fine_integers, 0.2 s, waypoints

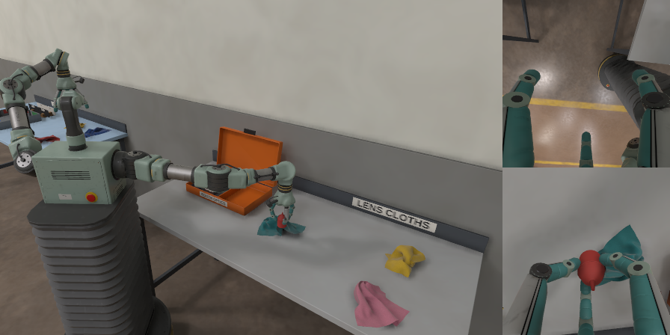R 29 -834 123, 0 0 -100, 98 20 0, 35, tips 0 -18 146, 27 15 146, -24 13 146. L 493 251 494, 0 0 -100, 0 -100 0, 142, tips 0 82 147, 71 -41 147, -71 -41 147. Base. Camera -1206 -702 966, 90 1 -43, 1 -100 1
2936,-83367,12260,19883,24279,-7,3502,0,-1819,14596,2692,1525,14648,-2412,1299,14626,49262,25093,49433,-31412,-9,29,14210,0,8200,14657,7109,-4105,14653,-7109,-4104,14653,0,0,0

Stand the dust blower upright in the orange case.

3642,-82950,14302,19464,24633,-5,2014,0,-618,14095,898,527,13949,-712,403,13927,49252,25071,49443,-31412,-7,21,14210,0,8201,14656,7109,-4106,14653,-7109,-4105,14653,-17,-4,-2
